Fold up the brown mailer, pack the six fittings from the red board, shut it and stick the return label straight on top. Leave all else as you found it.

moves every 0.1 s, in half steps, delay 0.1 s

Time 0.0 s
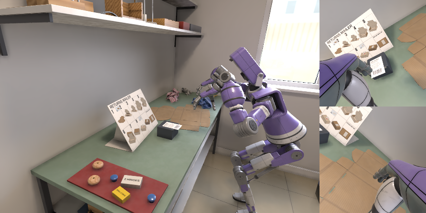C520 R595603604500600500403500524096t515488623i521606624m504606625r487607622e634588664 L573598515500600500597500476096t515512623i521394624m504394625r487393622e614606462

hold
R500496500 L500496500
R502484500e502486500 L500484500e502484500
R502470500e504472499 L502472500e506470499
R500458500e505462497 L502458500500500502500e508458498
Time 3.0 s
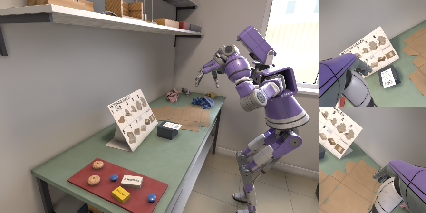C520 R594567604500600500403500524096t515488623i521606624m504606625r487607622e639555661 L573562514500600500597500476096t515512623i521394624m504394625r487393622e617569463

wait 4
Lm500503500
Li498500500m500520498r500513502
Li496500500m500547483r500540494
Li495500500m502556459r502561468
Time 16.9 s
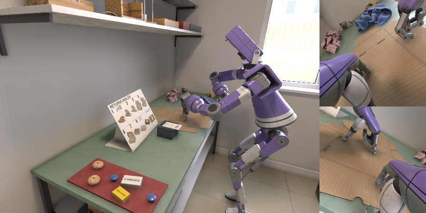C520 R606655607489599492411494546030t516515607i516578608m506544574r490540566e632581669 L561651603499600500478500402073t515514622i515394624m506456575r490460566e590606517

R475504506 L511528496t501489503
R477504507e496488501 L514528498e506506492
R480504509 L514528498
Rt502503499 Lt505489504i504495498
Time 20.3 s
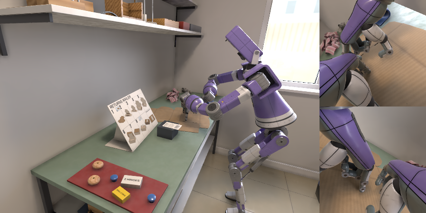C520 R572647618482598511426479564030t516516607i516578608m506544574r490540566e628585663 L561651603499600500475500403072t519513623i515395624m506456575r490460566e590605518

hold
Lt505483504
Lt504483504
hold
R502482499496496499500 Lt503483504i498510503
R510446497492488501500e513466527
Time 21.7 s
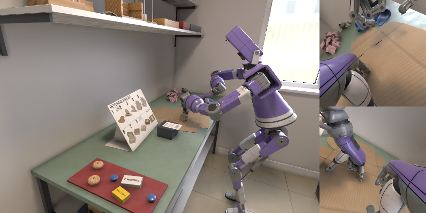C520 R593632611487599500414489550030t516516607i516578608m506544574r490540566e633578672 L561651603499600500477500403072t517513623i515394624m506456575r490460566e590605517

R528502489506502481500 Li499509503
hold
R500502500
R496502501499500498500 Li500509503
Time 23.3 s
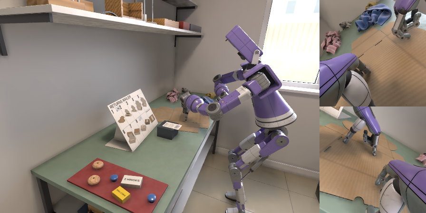C520 R606653609489599492410493542030t516516607i516578608m506544574r490540566e644588675 L561651603499600501477500403072t516513623i515396624m506456575r490460566e590605517

hold
R496504501 Lt498483504
R494512502 L495528497499496498500i499506502
R490518503 L493528498499492498500t497483504i499506502
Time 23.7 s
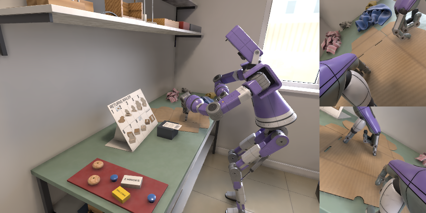C520 R606653609489599492410493542030t516516607i516578608m506544574r490540566e644588674 L561651603499600501478500403072t516513623i515395624m506456575r490460566e590605517

R481514506 L499528496i499505502
R475504506 L504528494i498505501
R475504506 L509528495
R475504508 L511528494t500484504i498506502
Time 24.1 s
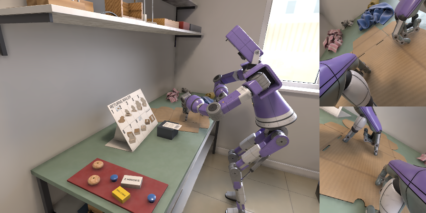C520 R603655609490599492409494542032t515514607i516578608m506544574r490540566e644588674 L561651603499600500481500402072t512512623i515394623m506456575r490460566e590606516

Rt502502500 Lt503485504
Rt503503499
R485506505t503504499 Lt508486504i503506503
Re492498496 Lt510487504
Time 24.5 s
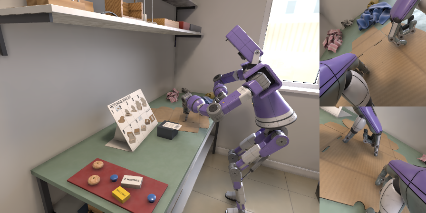C520 R602654610490599491409495542033t514513608i516578608m506544574r490540566e644587675 L562651603498600500481500402071t508511623i512394623m506456575r490460566e591606516

Rt504505499 Lt511487504i504506503
Rt504506498 Lt512487504
L505528496t513487503i505505502
R485502505t504507498 Lt513487504
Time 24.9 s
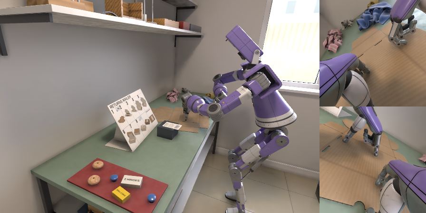C520 R603655609490599491409495541033t514513608i516578608m506544574r490540566e643587675 L562651603498600501481500402071t509512623i513394623m506456575r490460566e591606516

R485496505t505507498 Lt514487504
R482492504 Lt515487504
R482486504t504507497 Lt515487504i504506503
R482478504t504508496 Lt515487503
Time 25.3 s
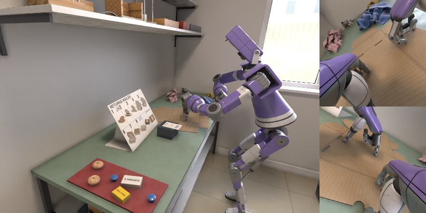C520 R603653610490599492409495541032t515513609i516578608m506544574r490540566e643586675 L561651603498600501481500402071t512512623i515394624m506456575r490460566e590606516

R478472505501502504500t505508495 Lt516487503
R475468506502502506500 Lt516488503i504505502
R472464505502504506500t503505496e488480502 Lt515488503
R480466504501502504500t498496501e488480502 L509530495
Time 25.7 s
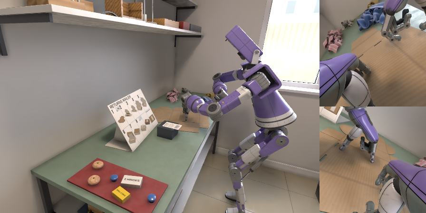C520 R599647610487599493410492542024t520522604i516578608m506544574r490540566e642583676 L561651603498600501481500402071t515512623i516396624m506456575r490460566e590606516

R475464506502500506500t497494502e490478501 L509530495t514488503
R467466509504500505500t497495502e490478501 L504530494i502503501
R458468512504502507500t498497501e489478499 L503530495
R450476514502508506500e486484496 L501530496t512488503i501502501
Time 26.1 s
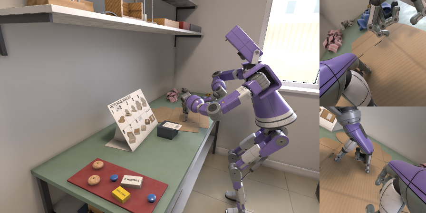C520 R592640612483598495410487542030t516516607i516578608m506544574r490540566e640578676 L561651603499600501480500402070t517512623i518396625m506456575r490460566e590605517

R444484516501512504500e483490493 L501530496
R442494517503514503500e476496485 L501530496t510488503
R442504517507516502500e472502478 L501530496t508489503i499502501
R446518516509518501500e470510472 L501530497i499501500
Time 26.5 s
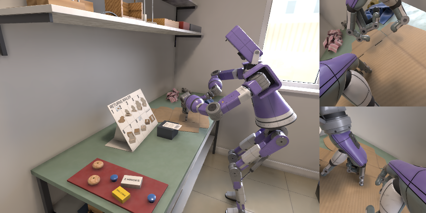C520 R580638616480598500415483551030t516515607i516578608m506544574r490540566e635577673 L560651604499600501480500402071t520511623i519396624m506456575r490460566e590605517

R452530516508518499500e471516470 L501530497t505489502
R460538513508516499500e473520469 L501530496i498501500
R468540511508514499500 Lt503489503i497500500
R478532509506510500500 Lt503489503i497499500
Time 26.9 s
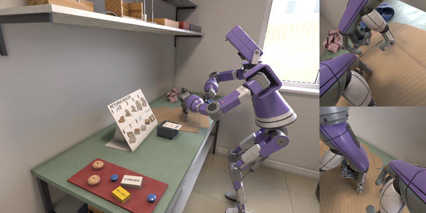C520 R572645619481598508422480559030t516515607i516578608m506544574r490540566e629581666 L560651604499600501480500402071t520512623i519396625m506456575r490460566e590605518

R489522506504506501500 Lt502489503i497499499
R494512502 Lt501489503i496499499
Lt500489503i496499499
Lt499489503i495499499
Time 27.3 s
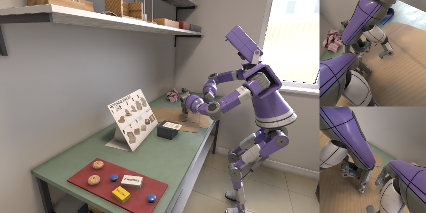C520 R570647619481598510424479561030t516515607i516578608m506544574r490540566e628583664 L560651604499600501480500402071t519512623i518396625m506456575r490460566e590605518

Li494498499
Lt499490502
Lt499490502i495498498
Lt498490502
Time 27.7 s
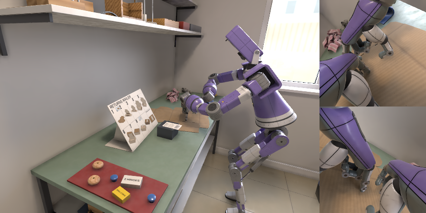C520 R570647619481598510424479561030t516515607i516578608m506544574r490540566e628583664 L560651604499600500480500402073t518513623i514393623m506456575r490460566e590605518

hold
Lt497489503
Li499502501
Lt496489503
Li499503501
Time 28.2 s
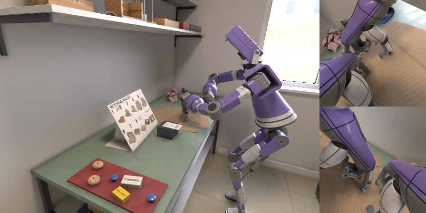C520 R570647619481598510424479561030t516515607i516578608m506544574r490540566e628583664 L560651604499600500481499402073t518512623i514393623m506456575r490460566e590605518

Lt495489502
Li500503501
hold
R500486500497498499500 Lt495489503i501504502
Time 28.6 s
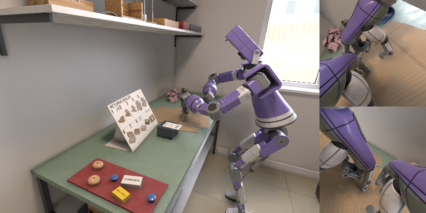C520 R570647619481598510424479561030t516515607i516578608m506544574r490540566e628583664 L560651604499600500481500402073t517513623i514393623m506456575r490460566e590605518

R507452496494490500500
R520430491492484501500e519456538 Lt494489502
R540432487489480499500e526456540 Li501505501
R558454483491480497500e533472536
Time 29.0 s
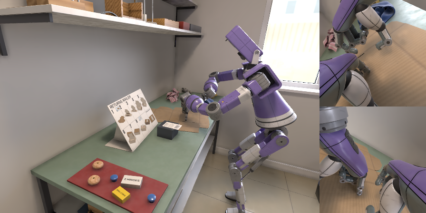C520 R574637617480598504419481555030t516515607i516578608m506544574r490540566e632576671 L560651604499600500481500402073t517513623i514394623m506456575r490460566e590605518

R572480481492482496500e532492527 Lt493488502
R572498481496488493500e520500517
R558504483499494485500 Li501506502
R540502487501498479500 Li502508503
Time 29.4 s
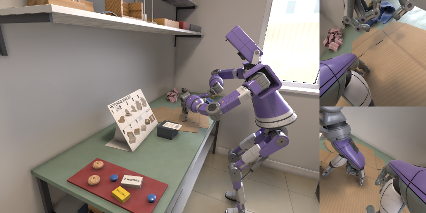C520 R589632613483599498413486547030t516515607i516578608m506544574r490540566e636575675 L560651604499600500482500402074t516513623i514393622m506456575r490460566e590605518

R535504486503500476500 Lt493488502i502511503
R530502488504500480500 Lt492489502i501513504
Li502514504
R500502500 Li502515504
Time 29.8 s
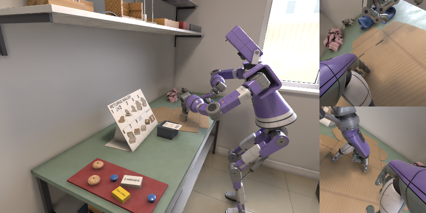C520 R597632611497600500411498546030t516515607i516578608m506544574r490540566e634575673 L560651604499600500482500402074t516514622i515394623m506456575r490460566e590606518

hold
Lt492488502
Lt491488502
hold
hold
Lt491489502
hold
hold
Lt490489502
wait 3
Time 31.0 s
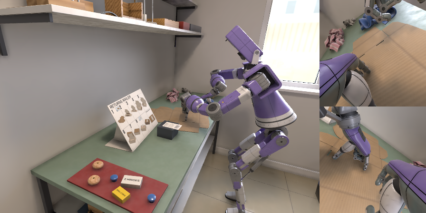C520 R597633611498600500411498546030t516515607i516578608m506544574r490540566e634575673 L560651604500600501483501402074t515515622i515395624m506456575r490460566e590606517

Lt490490501i503514504
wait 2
Lt489490501
Lt489490501
Lt489490501
hold
Lt493491501
Lt495492501
